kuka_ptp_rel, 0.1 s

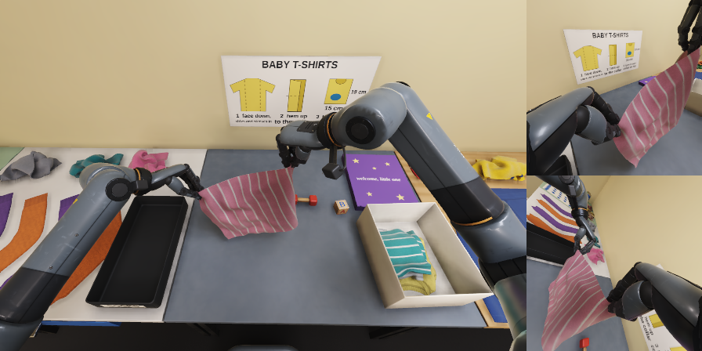R joints 32 45 -17 117 -118 76 172, 502 -61 371, 19 4 -98, 59 79 15, 0, tips 13 40 123, 24 48 124, 6 52 126, -13 48 121. L joints -1 44 -7 123 70 -59 18, 503 177 249, -12 -58 -81, -95 30 -8, 0, tips 14 -41 123, 24 -49 124, 6 -49 125, -13 -48 121. Torso joints 776. Base. Head 0 49. Camera 129 0 748, 66 0 -75, 0 -100 0

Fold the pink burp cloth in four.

R: PTP_REL {A1 -2.95, A2 -4.71, A3 2.75, A4 1.44, A5 -4.41, A6 3.04, A7 0.09}
R: GRIP(0.5)
L: PTP_REL {A1 -0.76, A2 0.68, A3 0.46, A4 1.62, A5 -1.81, A6 -0.31, A7 1.33}
